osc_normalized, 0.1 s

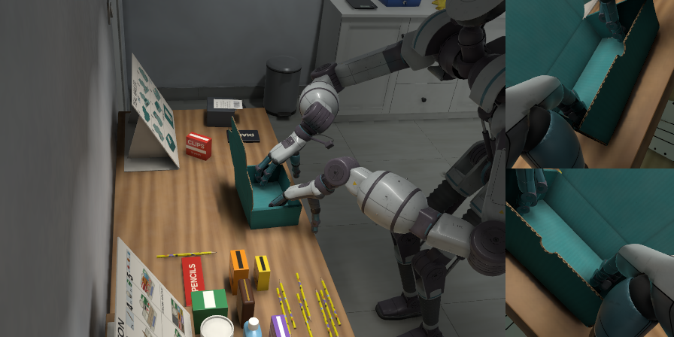R 661 -86 28, 2 -13 -99, 99 16 0, 114, tips 21 -8 153, 30 124 155, 9 127 154. L 676 153 24, 7 12 -99, -81 58 2, 104, tips 21 3 153, 29 -118 154, 9 -125 154. Base. Camera 1208 1431 1147, -23 -79 -56, -97 24 7

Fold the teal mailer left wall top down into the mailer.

[0.001, 0.016, 0.007, 0.000, 0.000, 0.000, -0.66, 0.000, 0.000, 0.000, 0.000, 0.000, 0.000, 0.000, 0.000, 0.000, 0.001, -0.013, 0.008, 0.000, 0.000, 0.000, -0.48, 0.000, 0.000, 0.000, 0.000, 0.000, 0.000, -0.004, 0.008, 0.000, 0.000, 0.000, 0.000]
